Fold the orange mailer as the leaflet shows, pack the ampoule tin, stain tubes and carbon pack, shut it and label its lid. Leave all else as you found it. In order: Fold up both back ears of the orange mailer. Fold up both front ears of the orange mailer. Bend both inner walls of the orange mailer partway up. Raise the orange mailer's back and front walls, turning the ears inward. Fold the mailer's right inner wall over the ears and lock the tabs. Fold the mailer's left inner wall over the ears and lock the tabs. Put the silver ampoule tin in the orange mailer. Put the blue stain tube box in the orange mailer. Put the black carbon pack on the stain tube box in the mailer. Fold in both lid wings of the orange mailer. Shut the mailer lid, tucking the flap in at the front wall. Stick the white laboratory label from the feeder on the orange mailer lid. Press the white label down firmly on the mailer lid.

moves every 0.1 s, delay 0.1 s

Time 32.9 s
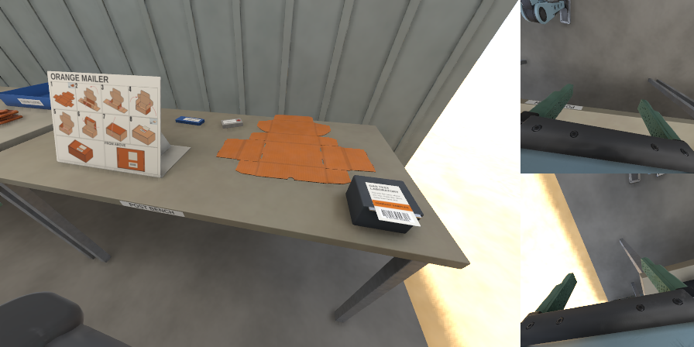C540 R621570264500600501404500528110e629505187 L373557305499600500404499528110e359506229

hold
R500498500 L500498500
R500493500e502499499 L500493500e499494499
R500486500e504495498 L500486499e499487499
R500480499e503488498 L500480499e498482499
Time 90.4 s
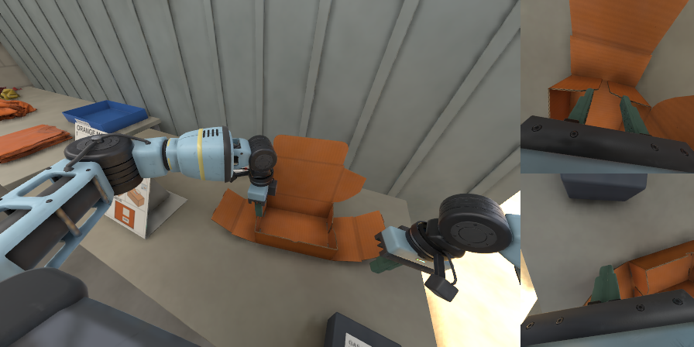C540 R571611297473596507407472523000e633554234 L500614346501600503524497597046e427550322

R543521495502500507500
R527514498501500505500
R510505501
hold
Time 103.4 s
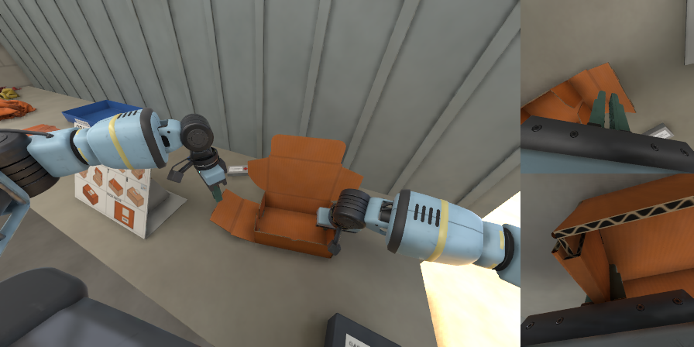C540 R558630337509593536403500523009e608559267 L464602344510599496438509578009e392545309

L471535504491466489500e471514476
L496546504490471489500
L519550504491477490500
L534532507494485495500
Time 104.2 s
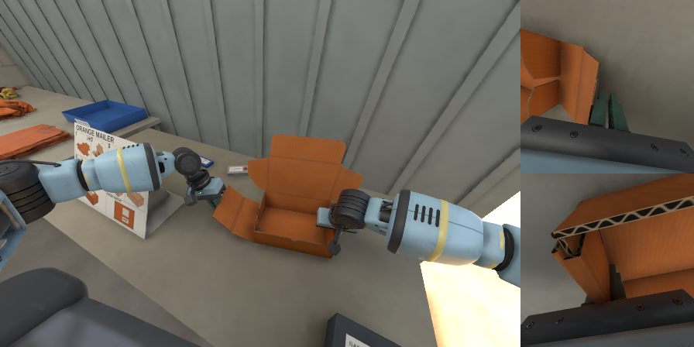C540 R558630337509593536403500523009e607559267 L467621349534594493409534521005e389555307

L545459500515497506528
L548468501519496510500
L549480502521496514522
L545495502520497513500
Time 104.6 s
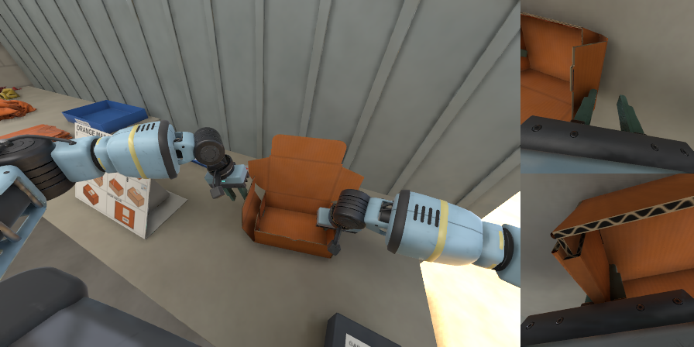C540 R559630338509593536403500524009e608559267 L486605350525596514405521523036e401546314

L539508500517498511516
L528522500511499506500
L520530499505500501496e524512504
L510535500
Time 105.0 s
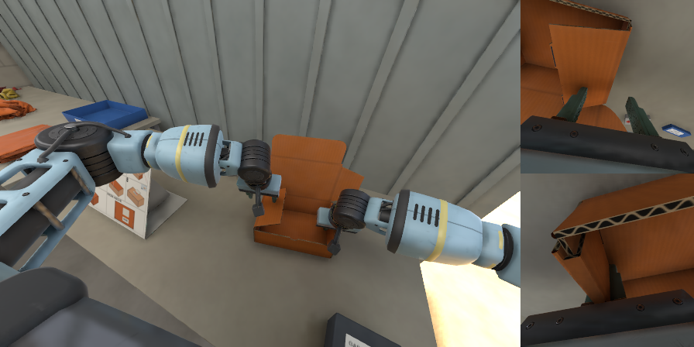C540 R558630338509593536403500524009e607559267 L502607350509592537403500523066e422545321

L505534500500500500478
L499534500
L495530502500500500484
L494522501
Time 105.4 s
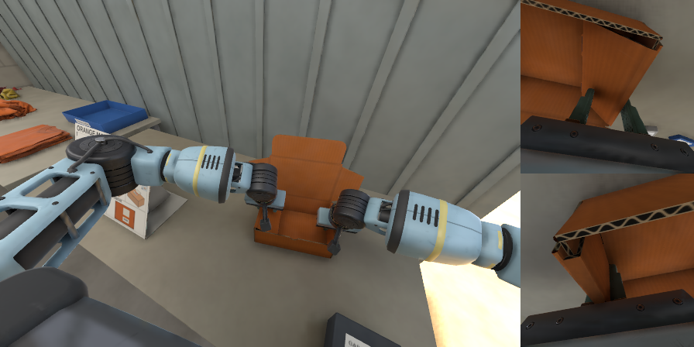C540 R559630338509593536403500524009e607559267 L505620350509592539402500522044e426552321

L496511500499501500490
L494503502499501500490
L495503501499501500490
L494503501499500500490
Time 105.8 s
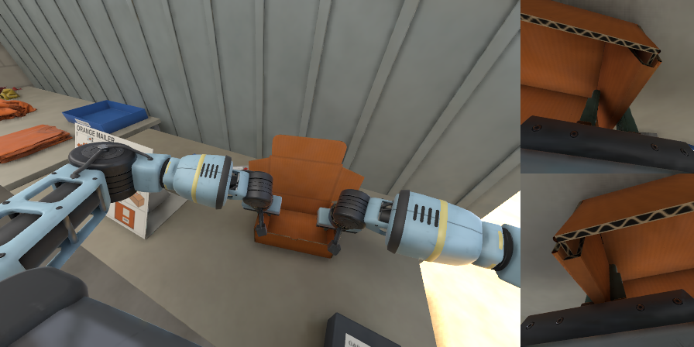C540 R559630338509593536403501524009e607559267 L503625350509592539403500523025e424554321

L495503501500500501490
L496503501500500502490
L497503501500500503492
L498503500500501502493e503496501
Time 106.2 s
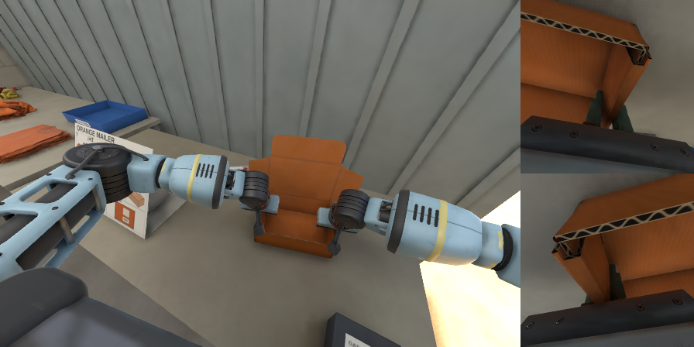C540 R559630338509593536403501524009e607559267 L501625351511592539403502522014e422555320

L499503500499501501494
L500503500499501501495
hold
L500504500499500500497
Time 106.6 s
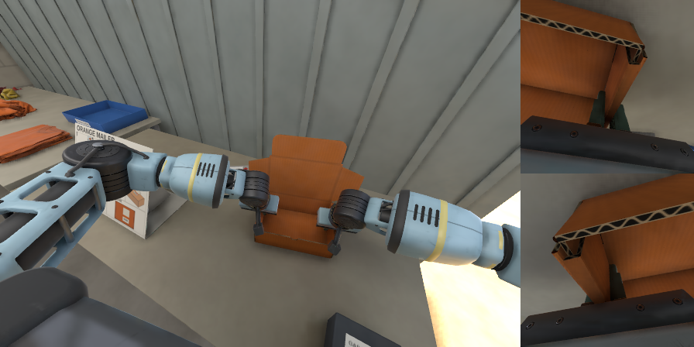C540 R559630338509593536403501524009e607559267 L501625351509592539403500522009e423553321

L500511500
L500519500
L500524500499501500507
L500527500499501500507
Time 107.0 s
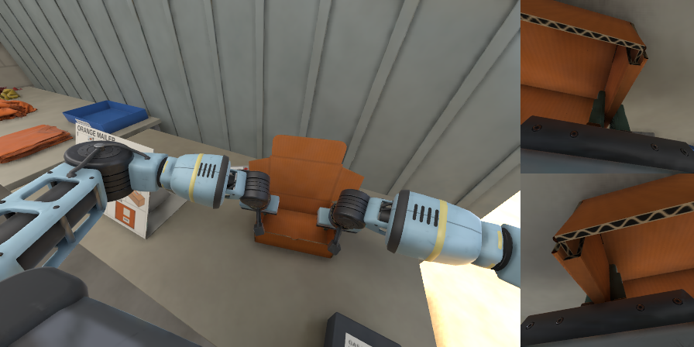C540 R559630338509593536403501524009e607559268 L501626351509591540402500522010e424554321

L500521500
L500518500499501500507
L500520500
R498503502 L500523500
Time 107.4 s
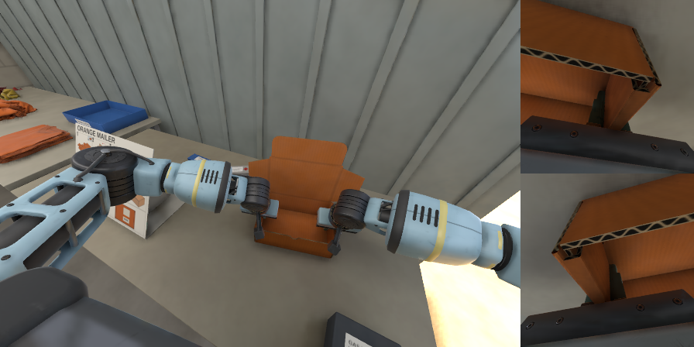C540 R559630338510593536403501524009e607559268 L501631351508592539402500522010e424557321

hold
L500522501
hold
hold
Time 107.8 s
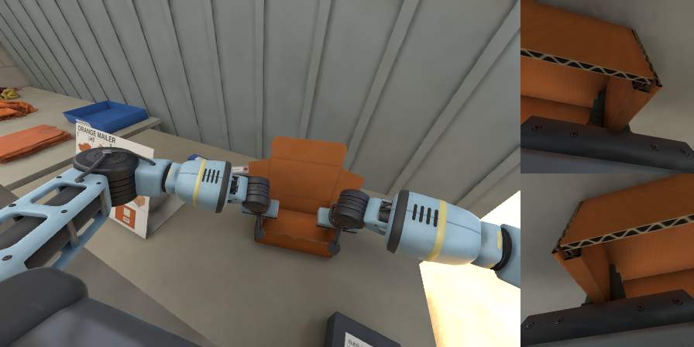C540 R559630338510593536403501524009e607559268 L501631351508592537402500522010e425557321

hold
R499504504 L501512502
R500503506502498500515 L502503503501500499515
R500501506 L502498503e500496501
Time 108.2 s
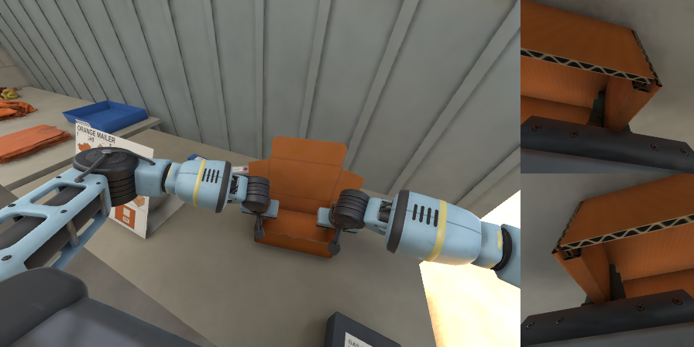C540 R559630338509593537403500523017e607559268 L501631351508593537402500522012e425557321

R501499504 L502496503
R500496501 L500495502
R500492500 L500490501
R499478497500500500500 L499477497
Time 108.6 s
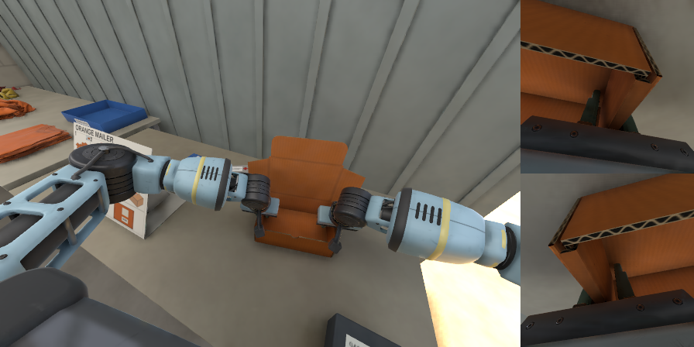C540 R559628338509592538403500522024e608558267 L501628351509592538402500522025e424555320

R499462492499500500500e506478498 L498462492499500500500
R497451484497501500500e508472496 L496452485498500501500
R499449479496503501510e509471494 L494450478497500501500
R511452479496512503500e512474490 L491451473497501501500
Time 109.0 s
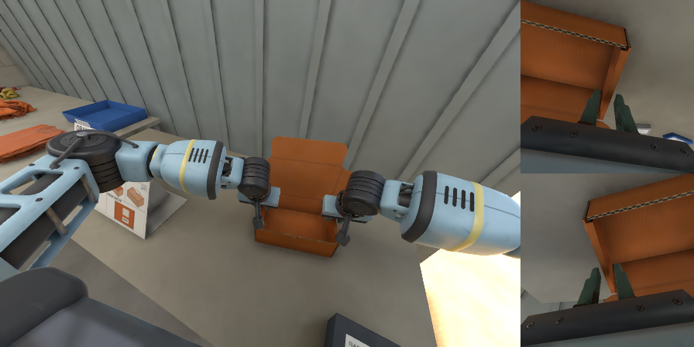C540 R558612334509593535403501523024e610551266 L500612346508593536402500522025e421548321

R526456482496522503514 L489452471
R534460485496528504500 L489452470499501500500
R536462487497531504510 L488453469500502500500e487474494
R537463488497531503500e512482485 L487453469e488471492
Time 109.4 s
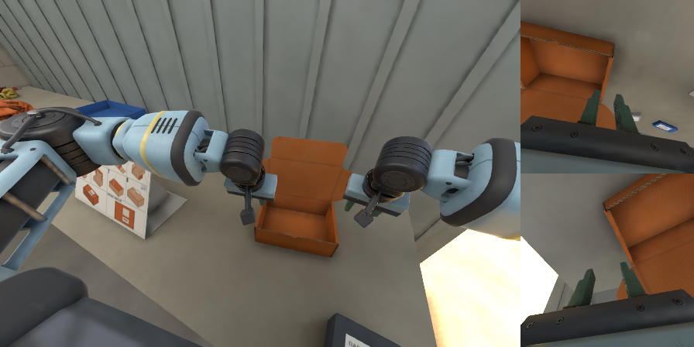C540 R569592326514595527415497553050e616541260 L496591334509593535403501524025e415537319

R537463487497531503510e510480485 L487453469501502500500e489472491
R537460488497531504500e509480485 L488451470501502500500e491470490
R537465487496531504511e509486487 L488454469
R538463488497530503500e507485487 L489453470500501500500e497485494
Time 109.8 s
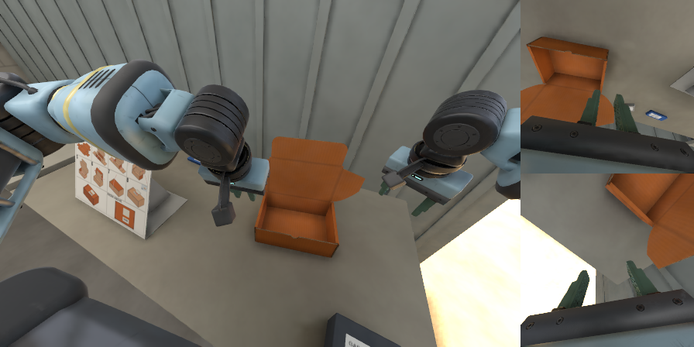C540 R586574320518597513453497588074e622532252 L490568319510593536404500527025e409522314

R537462488497530503510e505483487 L489456471500502500500e494476489
R536462488497531503500e503474485 L492473482
R534465488497529503500e501470484 L497489493
R522478493499518502500e500480490
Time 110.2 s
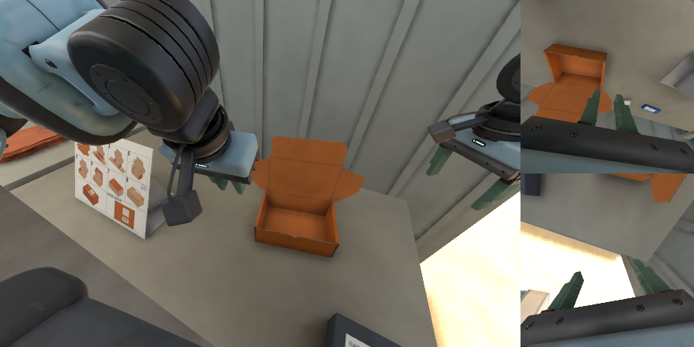C540 R600560315517599503491499600084e623525248 L487556311511593536404500529025e407515311

R508493498 L501501501500500500500
hold
hold
hold
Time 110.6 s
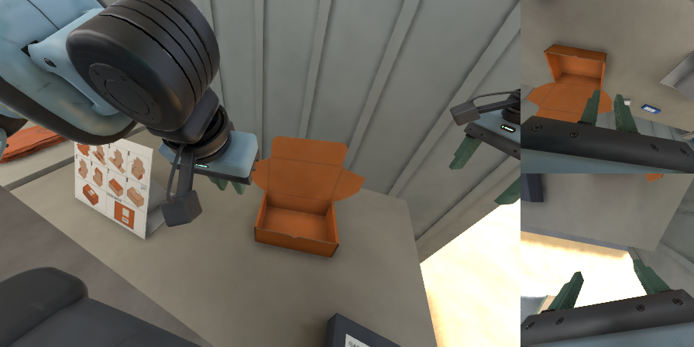C540 R604556314516599500501500600084e623520245 L487556311511593536404500529025e407515311

hold
R500501500
R500500499
hold
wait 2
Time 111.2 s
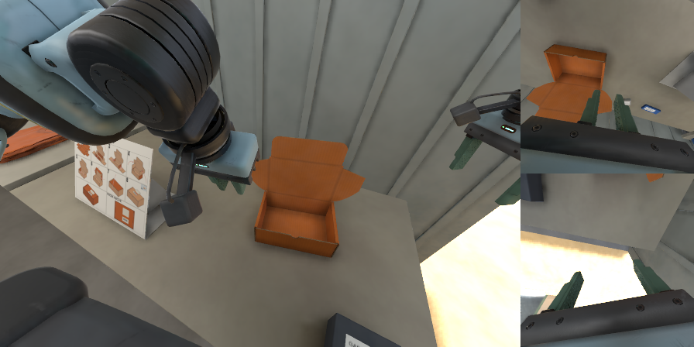C540 R604556314516599500501500600084e624520245 L487556311511593536404500529025e408515311

B499501500
B499503500
B498507500
B497511500
B496515501
